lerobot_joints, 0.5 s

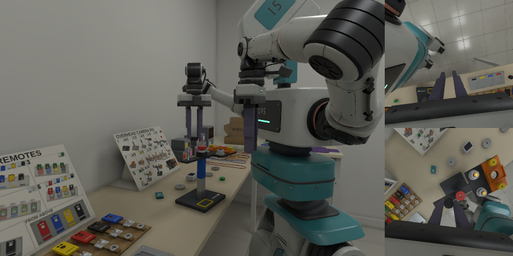R joints 123 53 -93 122 -61 97 157, 335 -194 287, 1 3 -100, -100 -8 -2, 30. L joints 120 40 -77 130 -51 98 -126, 252 130 302, -1 1 -100, 66 75 0, 23. Torso joints 354. Base. Camera 537 686 429, -21 -97 -12, -98 22 0
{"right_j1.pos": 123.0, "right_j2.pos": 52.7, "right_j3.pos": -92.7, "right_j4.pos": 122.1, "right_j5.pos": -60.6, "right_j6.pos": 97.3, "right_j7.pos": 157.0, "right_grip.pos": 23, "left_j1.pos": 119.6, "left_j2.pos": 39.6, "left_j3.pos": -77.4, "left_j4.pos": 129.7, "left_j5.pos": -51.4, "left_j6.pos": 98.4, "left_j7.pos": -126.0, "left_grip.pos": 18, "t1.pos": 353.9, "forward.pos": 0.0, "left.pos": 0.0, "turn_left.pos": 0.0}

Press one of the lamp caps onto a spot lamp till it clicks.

{"right_j1.pos": 123.0, "right_j2.pos": 52.6, "right_j3.pos": -92.7, "right_j4.pos": 122.1, "right_j5.pos": -60.5, "right_j6.pos": 97.3, "right_j7.pos": 157.0, "right_grip.pos": 0, "left_j1.pos": 119.7, "left_j2.pos": 39.6, "left_j3.pos": -77.3, "left_j4.pos": 129.8, "left_j5.pos": -51.4, "left_j6.pos": 98.3, "left_j7.pos": -125.9, "left_grip.pos": 18, "t1.pos": 353.9, "forward.pos": 11.8, "left.pos": -1.8, "turn_left.pos": -16.9}
